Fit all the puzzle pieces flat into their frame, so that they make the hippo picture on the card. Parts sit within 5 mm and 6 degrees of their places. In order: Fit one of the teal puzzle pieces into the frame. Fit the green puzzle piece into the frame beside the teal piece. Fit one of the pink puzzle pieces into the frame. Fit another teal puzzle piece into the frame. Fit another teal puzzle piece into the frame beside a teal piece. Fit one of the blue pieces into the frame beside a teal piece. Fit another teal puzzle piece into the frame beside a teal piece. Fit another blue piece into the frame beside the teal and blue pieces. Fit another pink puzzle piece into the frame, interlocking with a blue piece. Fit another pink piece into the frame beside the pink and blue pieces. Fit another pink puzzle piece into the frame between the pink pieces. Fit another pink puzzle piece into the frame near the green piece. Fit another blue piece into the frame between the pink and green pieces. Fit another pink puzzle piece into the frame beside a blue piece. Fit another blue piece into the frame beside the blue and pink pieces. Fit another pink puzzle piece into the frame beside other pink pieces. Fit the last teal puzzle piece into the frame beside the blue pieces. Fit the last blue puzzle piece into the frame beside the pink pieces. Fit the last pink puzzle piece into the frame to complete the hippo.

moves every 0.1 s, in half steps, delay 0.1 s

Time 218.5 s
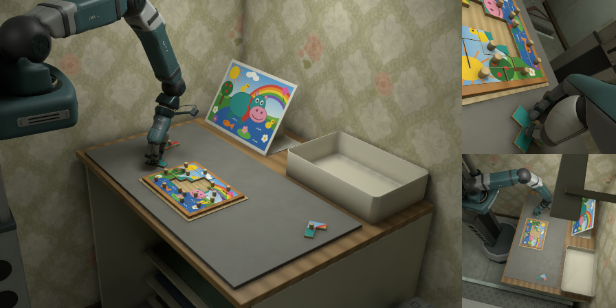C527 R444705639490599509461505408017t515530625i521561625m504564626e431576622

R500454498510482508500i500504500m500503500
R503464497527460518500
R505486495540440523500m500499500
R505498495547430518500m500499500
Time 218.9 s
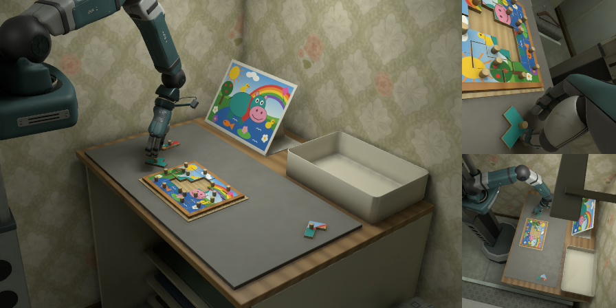C527 R444698639480597517476512404027t515526625i521568625m504568626e431568620

R503500497551426509500
R500500498553426499500
R500500498552426488500
R500502498550426478500t500501500
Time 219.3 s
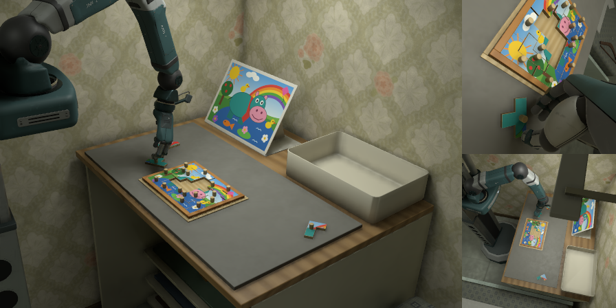C527 R444698639458584534526547416027t515525625i521568625m504568625e433558615

R498500500547426471500
R496498501542426464500
R496498501535428458500
R498498502530426455500
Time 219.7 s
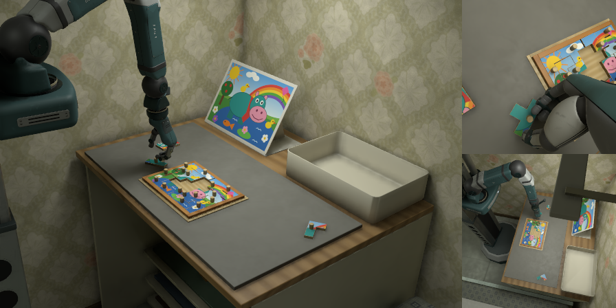C527 R443697639454580538573558465026t515526625i521568625m504568625e433552612

R495498503523426452500
R493500503513426450500
R491500504504424450500
R491498506496424450500
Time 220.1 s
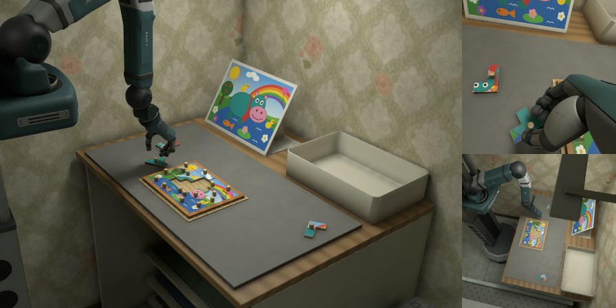C527 R443697639465590528593529522026t515526625i521568625m504568625e434555613

R490500508490426451500
R488502508483426454500
R488506508479428457500
R491514506480444467500
